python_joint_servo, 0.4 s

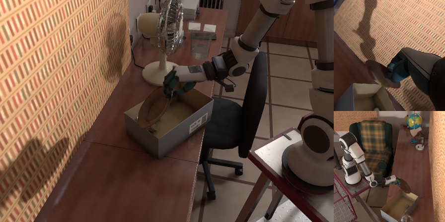R joints 93 21 13 141 -65 -61 9, 519 -513 978, 52 -29 -80, 77 -24 59, 0, tips 16 37 123, 20 50 124, 6 49 124, -12 48 121. Camera 924 116 1585, -40 -62 -67, -85 52 1
arm.servo_j([1.630, 0.358, 0.220, 2.469, -1.136, -1.063, 0.157])
arm.gripper.move(0.000)
arm.move_thumb(0.016, 0.037, 0.123)
arm.move_index(0.020, 0.050, 0.124)
arm.move_middle(0.006, 0.049, 0.124)
arm.move_ring(-0.012, 0.048, 0.121)

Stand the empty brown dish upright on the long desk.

arm.servo_j([1.501, 0.571, 0.324, 2.481, -0.880, -1.217, -0.134])
arm.move_thumb(0.014, 0.064, 0.111)
arm.move_index(0.019, 0.027, 0.111)
arm.move_middle(0.005, 0.038, 0.117)
arm.move_ring(-0.012, 0.045, 0.119)
